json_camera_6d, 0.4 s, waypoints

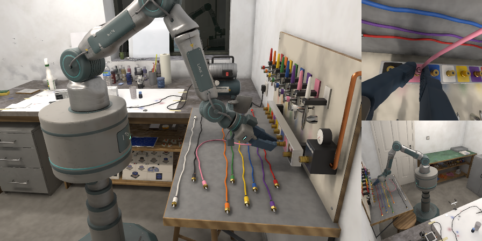R 317 75 925, 86 45 23, 9 -59 80, 14. Base. Camera 1363, -4 -92 -38
{"arm": {"position": [0.317, 0.075, 0.925], "rotation": [-0.494, 0.672, 0.551, 0.089, -0.591, 0.802], "gripper": 0.014}, "base": [0.000, 0.000, 0.000]}

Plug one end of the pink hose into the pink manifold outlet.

{"arm": {"position": [0.317, 0.075, 0.924], "rotation": [-0.495, 0.672, 0.552, 0.090, -0.592, 0.801], "gripper": 0.000}, "base": [0.000, 0.000, 0.000]}
